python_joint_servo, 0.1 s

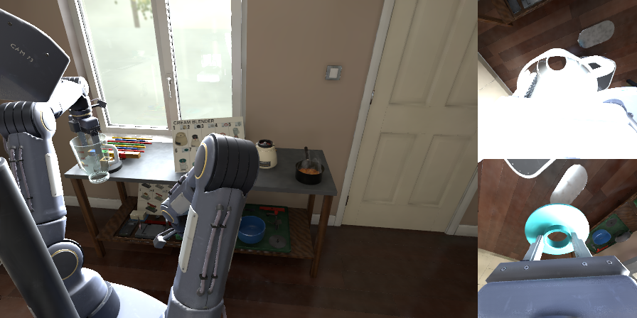R joints -34 31 10 123 -49 47 108, 342 -36 149, 23 -11 -97, 46 89 0, 55. L joints -3 18 -43 63 -4 91 137, 414 495 368, 0 0 -100, -9 -100 0, 80. Torso joints 431. Base. Camera -131 -410 811, 78 40 -48, 46 -89 0
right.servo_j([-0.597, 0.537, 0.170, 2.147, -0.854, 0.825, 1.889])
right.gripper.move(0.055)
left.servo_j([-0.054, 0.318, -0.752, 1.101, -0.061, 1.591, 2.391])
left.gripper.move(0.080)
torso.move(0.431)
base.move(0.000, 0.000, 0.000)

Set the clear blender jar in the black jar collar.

right.servo_j([-0.598, 0.537, 0.170, 2.147, -0.854, 0.826, 1.890])
right.gripper.move(0.045)
left.servo_j([-0.054, 0.317, -0.752, 1.097, -0.061, 1.594, 2.391])
left.gripper.move(0.084)
base.move(0.000, -0.002, 0.001)
